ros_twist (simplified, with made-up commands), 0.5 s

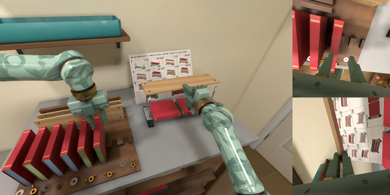R 676 5 201, 83 56 0, 0 1 -100, 7. L 401 286 164, 1 -9 -100, 54 -84 8, 35. Base. Head 18 37. Camera 159 27 512, 76 24 -60, 31 -95 0

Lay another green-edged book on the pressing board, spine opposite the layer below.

right_twist: {linear: {x: 0.019, y: -0.004, z: -0.008}, angular: {x: 0.00, y: 0.01, z: -0.08}}
right_gripper: {position: 0.000}
left_twist: {linear: {x: -0.013, y: 0.019, z: 0.005}, angular: {x: 0.12, y: 0.03, z: 0.06}}
left_gripper: {position: 0.035}
cmd_vel: {linear: {x: 0.000, y: 0.000}, angular: {z: 0.000}}
head: {pan: 0.00, tilt: 0.00}
